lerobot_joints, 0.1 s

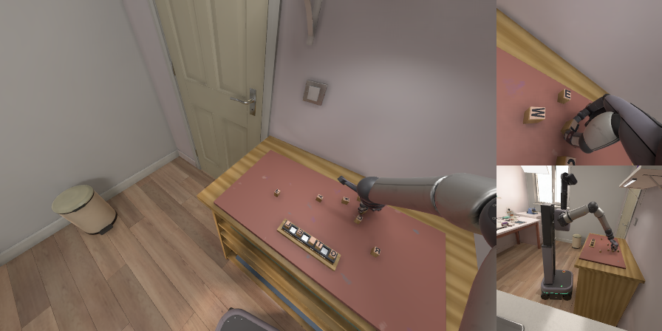R joints 126 12 13 89 -87 -39 111, 591 -218 891, 0 0 -100, 71 -70 0, 8, tips 13 25 104, 13 53 105, 6 36 59, -8 34 53. Torso joints 762. Base. Head 23 45. Camera 126 31 1437, 65 28 -71, 40 -92 0
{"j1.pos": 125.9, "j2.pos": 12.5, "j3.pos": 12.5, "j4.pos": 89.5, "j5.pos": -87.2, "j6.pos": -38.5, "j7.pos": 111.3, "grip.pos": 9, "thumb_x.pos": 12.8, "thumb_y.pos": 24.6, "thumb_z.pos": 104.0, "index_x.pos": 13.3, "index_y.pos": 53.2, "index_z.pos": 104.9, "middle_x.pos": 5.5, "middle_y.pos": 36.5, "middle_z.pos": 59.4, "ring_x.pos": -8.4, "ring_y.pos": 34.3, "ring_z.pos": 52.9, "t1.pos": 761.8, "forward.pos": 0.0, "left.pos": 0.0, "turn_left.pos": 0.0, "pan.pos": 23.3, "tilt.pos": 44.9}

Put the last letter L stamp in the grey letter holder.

{"j1.pos": 126.7, "j2.pos": 12.7, "j3.pos": 12.7, "j4.pos": 89.7, "j5.pos": -86.6, "j6.pos": -38.9, "j7.pos": 110.5, "grip.pos": 0, "thumb_x.pos": 13.5, "thumb_y.pos": 30.1, "thumb_z.pos": 102.6, "index_x.pos": 14.0, "index_y.pos": 47.7, "index_z.pos": 103.0, "middle_x.pos": 5.5, "middle_y.pos": 36.5, "middle_z.pos": 56.7, "ring_x.pos": -8.4, "ring_y.pos": 34.2, "ring_z.pos": 50.9, "t1.pos": 761.8, "forward.pos": 0.0, "left.pos": 0.0, "turn_left.pos": 0.0, "pan.pos": 23.3, "tilt.pos": 44.9}
